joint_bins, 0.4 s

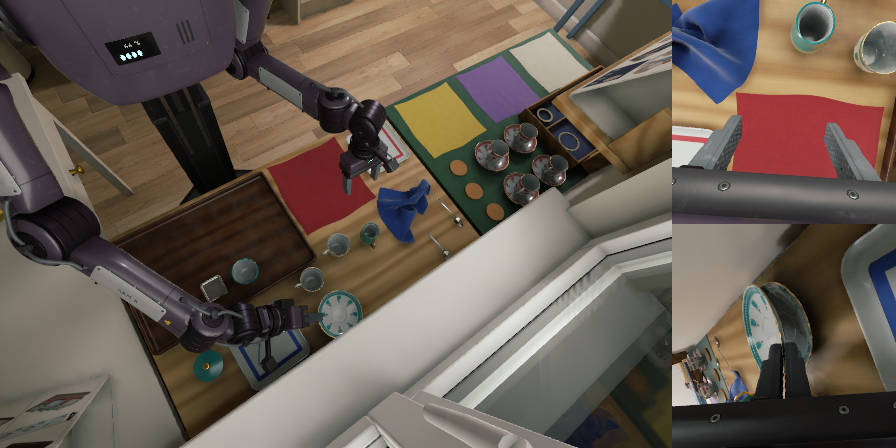R joints 37 13 -51 50 -39 -2 109, 594 31 62, 32 70 -64, -27 -58 -77, 2. L joints -20 -10 15 124 14 -90 -32, 366 307 139, 21 0 -98, 1 -100 0, 77. Torso joints 856. Base. Camera 621 -41 886, -24 28 -93, 54 83 12

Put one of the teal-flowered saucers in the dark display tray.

123 131 132 131 131 139 124 0 128 128 128 128 128 128 128 179 128 128 128 128
